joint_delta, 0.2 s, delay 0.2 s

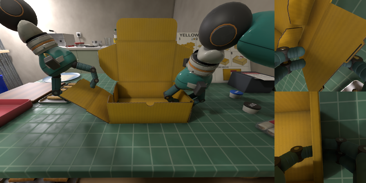R joints 58 45 -42 117 39 -95 153, 505 -148 26, 41 1 -91, 1 -100 -1, 7, tips 0 -14 129, 12 9 131, -12 10 131. L joints 75 71 -60 105 94 -59 -18, 511 173 65, 12 -43 -89, -40 80 -44, 48, tips 0 33 130, 12 -32 130, -12 -32 131. Torso joints 432. Base. Head 0 26. Camera 195 0 220, 90 0 -43, 0 -100 0

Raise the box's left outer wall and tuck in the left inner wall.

R508507497503512502495520t500488500i500515500m500515500 L502501499509489501510501t500500501i500500500m500500499 B500500500 E501500
